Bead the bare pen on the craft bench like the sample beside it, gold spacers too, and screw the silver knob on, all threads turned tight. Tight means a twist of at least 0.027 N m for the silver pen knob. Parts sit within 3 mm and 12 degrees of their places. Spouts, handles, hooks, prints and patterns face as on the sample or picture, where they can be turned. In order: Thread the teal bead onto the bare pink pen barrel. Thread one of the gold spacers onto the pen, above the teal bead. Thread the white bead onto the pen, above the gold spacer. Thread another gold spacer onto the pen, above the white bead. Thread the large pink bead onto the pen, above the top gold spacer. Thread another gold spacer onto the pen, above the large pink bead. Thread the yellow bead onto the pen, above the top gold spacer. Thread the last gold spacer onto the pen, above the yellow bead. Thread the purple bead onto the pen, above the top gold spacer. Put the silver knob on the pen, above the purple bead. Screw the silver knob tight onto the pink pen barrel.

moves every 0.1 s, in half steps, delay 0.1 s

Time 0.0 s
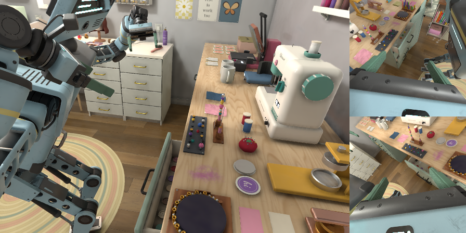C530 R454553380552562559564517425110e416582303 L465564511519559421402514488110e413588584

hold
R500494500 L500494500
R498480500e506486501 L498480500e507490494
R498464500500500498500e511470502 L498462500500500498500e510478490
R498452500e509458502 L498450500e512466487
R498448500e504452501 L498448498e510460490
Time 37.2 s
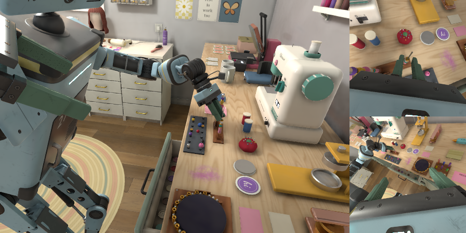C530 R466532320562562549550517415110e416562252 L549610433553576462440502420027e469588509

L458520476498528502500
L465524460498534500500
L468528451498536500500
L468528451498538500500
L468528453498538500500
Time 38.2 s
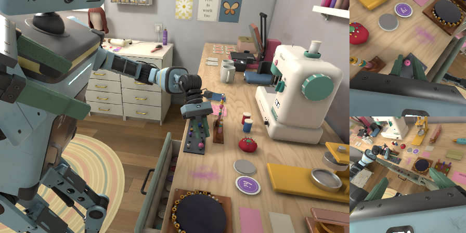C530 R466532320562562549550517415110e416562252 L531623416524575438407500464027e467594507

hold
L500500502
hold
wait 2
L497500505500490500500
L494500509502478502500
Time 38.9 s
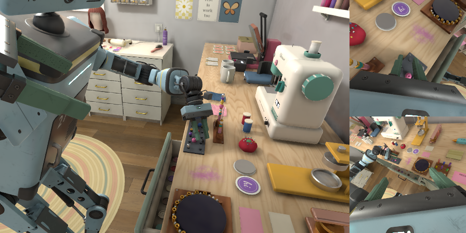C530 R466532320562562549550517415110e416562252 L531624416523574437406500465027e467594507

L492502512502470502500
L490502512500466502500
L489502515500464502500
L491500516502464500500
L491500514502464500500
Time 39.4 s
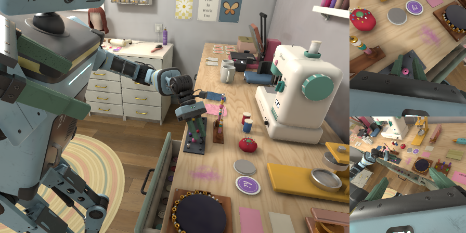C530 R466532320562562549550517415110e416562252 L529624420538576447419500441027e463596510

L491500514500464502500
L489500515500464502500
L489500517500464502500
L491502514500468500500
L494502509500474500500
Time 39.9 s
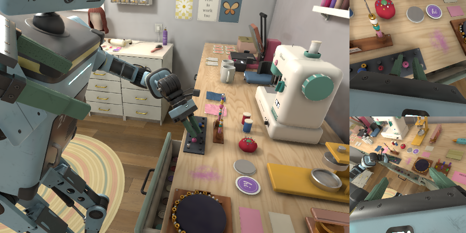C530 R466532320562562549550517415110e416562252 L526624424553576464444500417027e461600509

L497500505502484500500
L498500502
hold
hold
hold
L502512498
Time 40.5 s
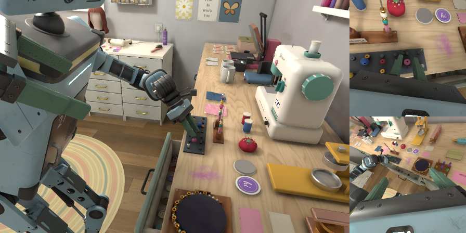C530 R466532320562562549550517415110e416562252 L525624425558576471455501411027e461602508

L503524495e498502498
L503526495498502502500
L504522497
L500520498500500500500
L500516498
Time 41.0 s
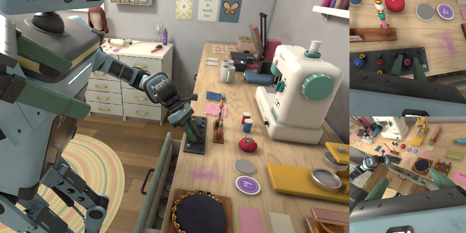C530 R466532320562562549550517415110e416562252 L526629424557577470454500411027e460603508

hold
hold
hold
L500500500500500500488
hold
hold
